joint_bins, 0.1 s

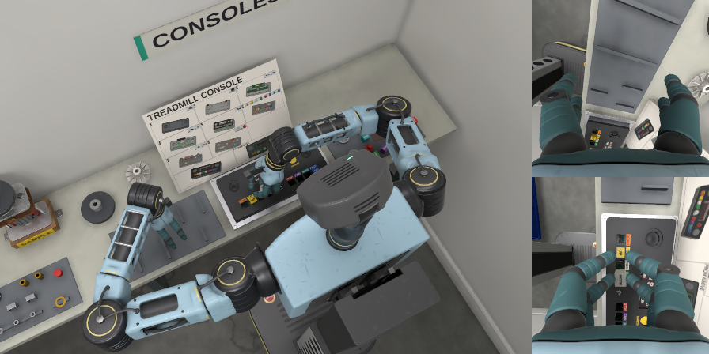R joints 65 26 -81 116 71 -76 84, 348 52 124, -2 37 -93, 100 5 -1, 11, tips 19 -14 131, 19 14 131, -19 15 131, -19 -15 131. L joints 69 87 -79 125 -97 83 55, 367 344 130, 0 0 -100, 96 28 0, 112, tips 19 66 131, 19 -66 131, -19 -66 131, -19 66 131. Torso joints 676. Base. Camera -118 263 1435, 34 -17 -92, -45 -89 0

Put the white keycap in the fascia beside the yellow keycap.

125 127 125 125 124 131 127 27 128 128 128 128 128 128 128 127 128 128 128 128 128 128 128 128 128 128 128 255 128 128 128 128 128 128 128 128 128 128 128 128 128 128 128 128
